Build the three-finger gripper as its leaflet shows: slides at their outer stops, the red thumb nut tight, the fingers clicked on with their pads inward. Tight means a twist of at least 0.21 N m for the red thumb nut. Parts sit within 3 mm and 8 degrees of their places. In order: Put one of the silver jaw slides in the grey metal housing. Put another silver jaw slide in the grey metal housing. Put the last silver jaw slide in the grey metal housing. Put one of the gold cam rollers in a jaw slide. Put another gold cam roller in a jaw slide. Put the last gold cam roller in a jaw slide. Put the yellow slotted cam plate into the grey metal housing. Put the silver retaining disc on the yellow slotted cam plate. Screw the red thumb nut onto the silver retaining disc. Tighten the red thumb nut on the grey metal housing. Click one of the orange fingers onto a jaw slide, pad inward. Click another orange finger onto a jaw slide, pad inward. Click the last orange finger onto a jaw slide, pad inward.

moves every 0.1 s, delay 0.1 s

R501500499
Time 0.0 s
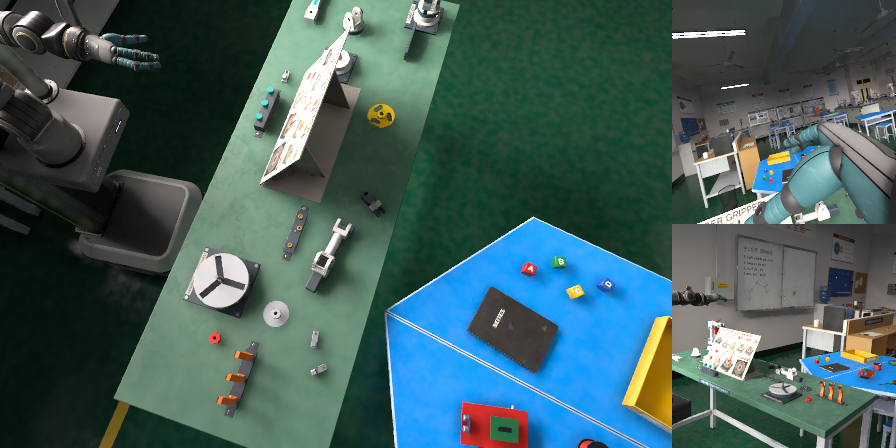C571 R403682406586538534547468418080t513490603i518589604m503590605e274684422

B502498500
B507492498
B514485496
B521477495
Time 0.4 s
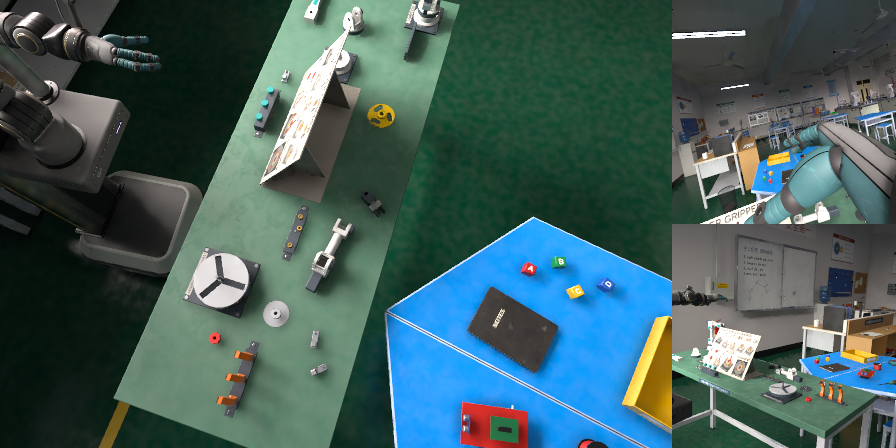C571 R404681404586538534547467418080t513490603i518589604m503590605e275684421

B528469493
B534462492
B539457490
B543453489
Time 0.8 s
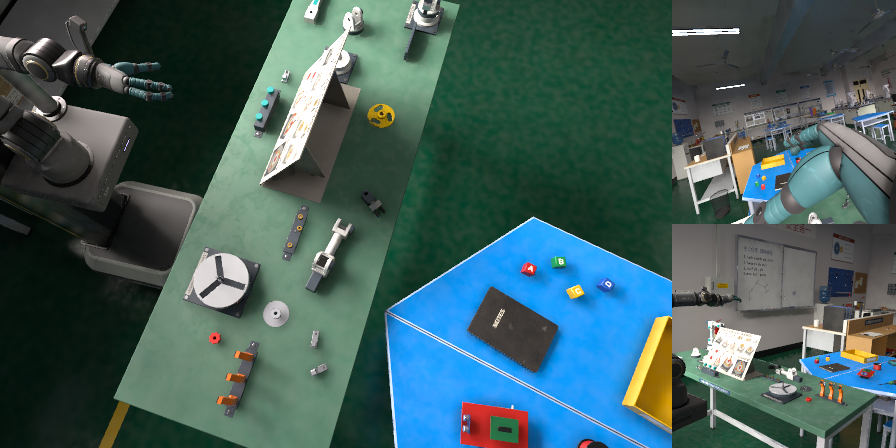C571 R414682385587538532545468417080t513490603i518589604m503590605e283684407

B546449488
B548447488
B548446488
B548447488
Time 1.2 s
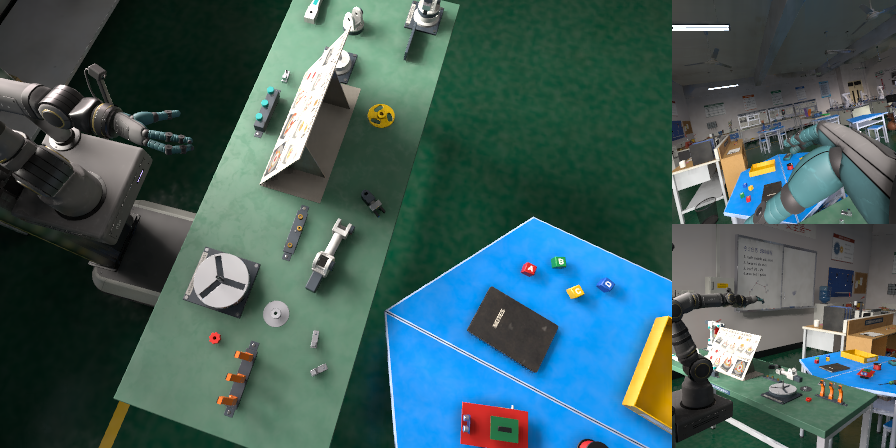C571 R427682356588538529542468415080t513490603i518589604m503590605e296684384

B546449489
B543452489
B539457490
B535462491
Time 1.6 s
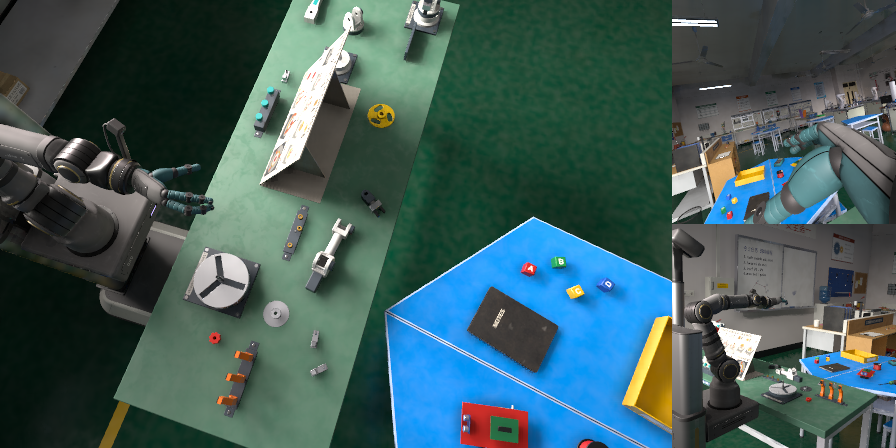C571 R439682327588538526540468414080t513490603i518589604m503590605e309684358

B530468493
B523475495
B516483496
B508491498
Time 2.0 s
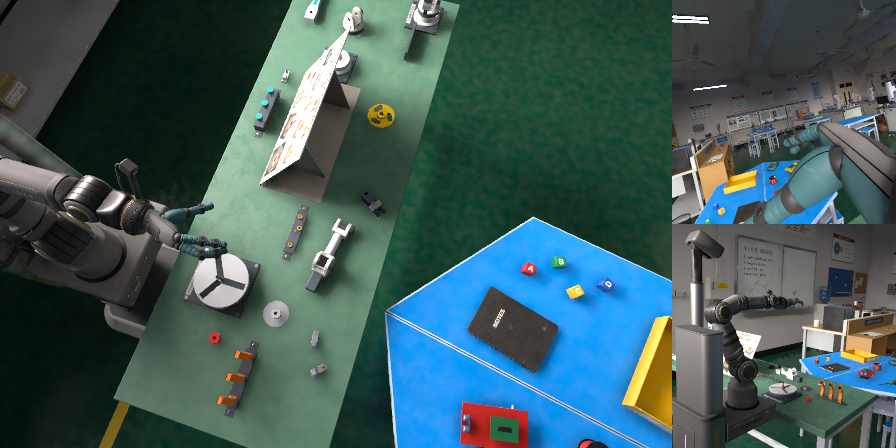C571 R446682309589538525538468413080t513490603i518589604m503590605e318684342

hold
hold
hold
hold
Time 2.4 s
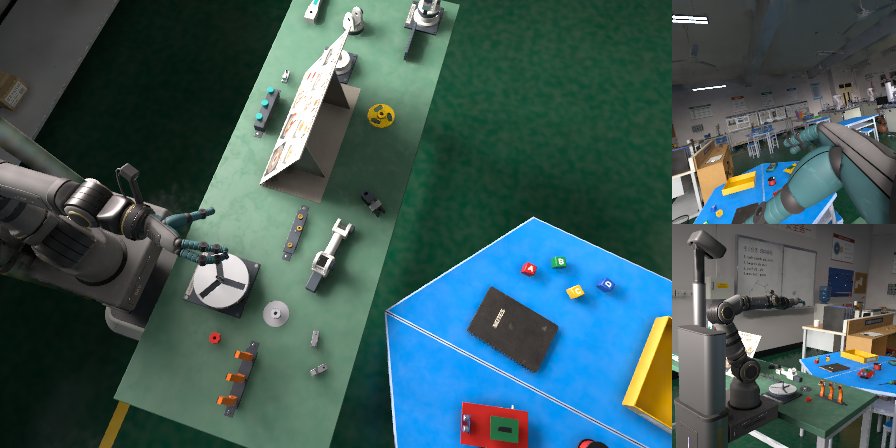C571 R446682308589538524538467413080t513490603i518589604m503590605e319684339

hold
Rm500499500
Ri498500500m500484499
Ri496500500m500463488
Ri496500500m501452468
Ri497500500m502463463
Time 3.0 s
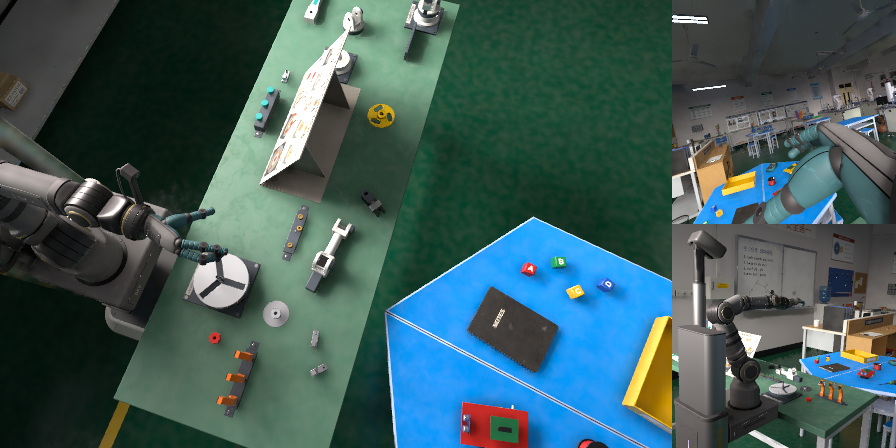C571 R446682308589538524538468413078t513490603i516589604m503573604e319684339

Rm502482472
Rm501495487
Rm500498494
Rm500500495
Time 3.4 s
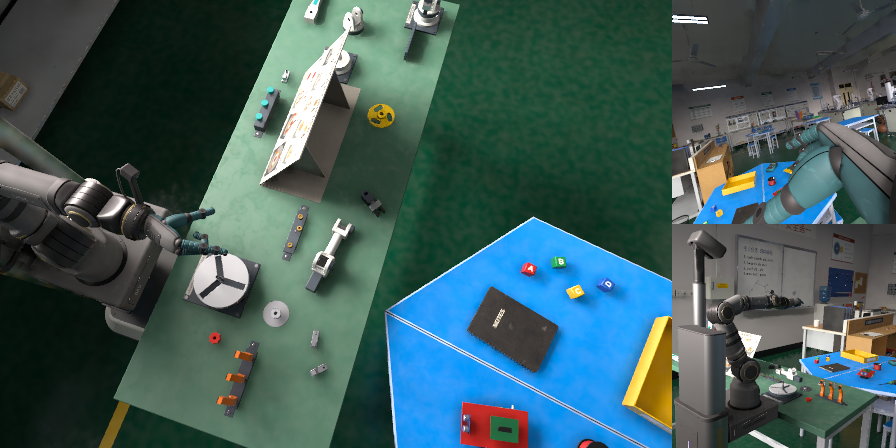C571 R446682308589538524538468413060t513489603i513589604m505537567e319684339

R502501498
R505503496497499502500
R511507492491499505500
R518513486485498509500
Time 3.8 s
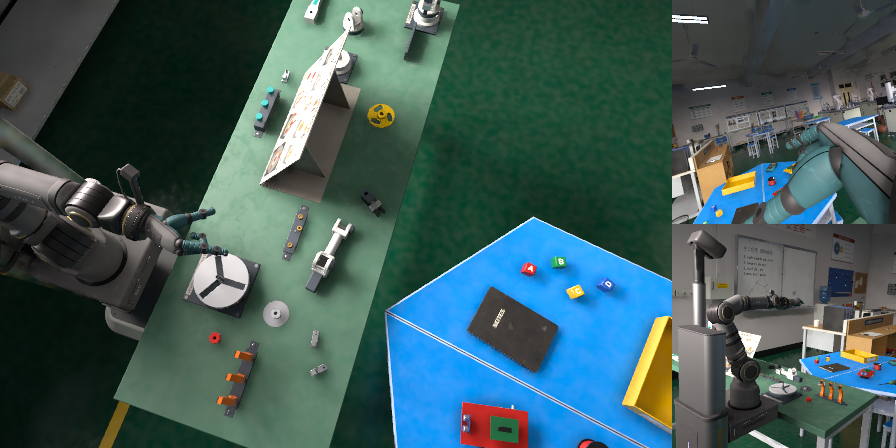C571 R446682308589539524538467414060t513489603i513589604m505537562e319684339

R525520479478497513500
R531527472472495517500
R536535466467493520500e541489473
R540544461462491522500e548492469
